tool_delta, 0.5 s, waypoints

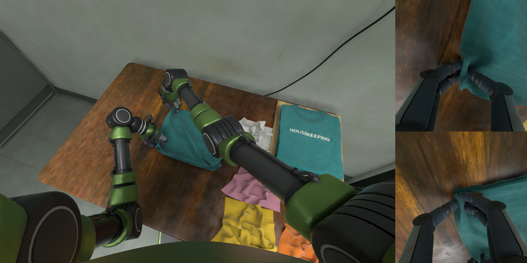R -124 755 567, 12 99 -5, 89 -13 -43, 4, tips 0 -12 144, 12 9 146, -12 10 146. L -183 756 365, 13 99 0, 99 -13 0, 3, tips 0 16 144, 12 -5 147, -12 -4 148. Base. Head 0 60. Camera 778, 0 87 50, 100 0 0

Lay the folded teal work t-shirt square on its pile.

R508603371521510497496t500527484i500476488m500478489 L469594369500519484497t500472485i500522488m500526486 B500500500 E501500
